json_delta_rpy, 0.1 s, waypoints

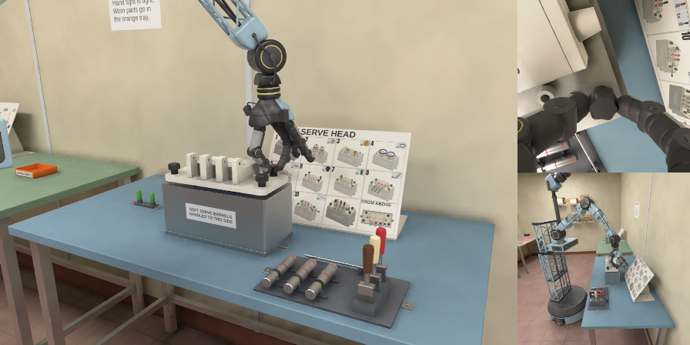R 785 -96 206, 7 0 -100, 99 -10 7, 23, tips 0 -25 175, 30 109 169, 0 21 178, -30 106 171. Base. Camera 6 -876 486, 66 71 -26, 73 -69 -3

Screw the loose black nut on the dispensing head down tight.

{"arm": {"position": {"x": 0.8, "y": 0.9, "z": 0.3}, "rotation": {"roll": -0.3, "pitch": 0.0, "yaw": -9.1}, "grip": 0.05, "thumb": {"thumb_x": 0.0, "thumb_y": 24.5, "thumb_z": -10.5}, "index": {"index_x": 0.0, "index_y": -2.6, "index_z": 1.8}, "middle": {"middle_x": 0.0, "middle_y": -38.0, "middle_z": -19.7}, "ring": {"ring_x": 0.0, "ring_y": 1.8, "ring_z": -1.6}}}
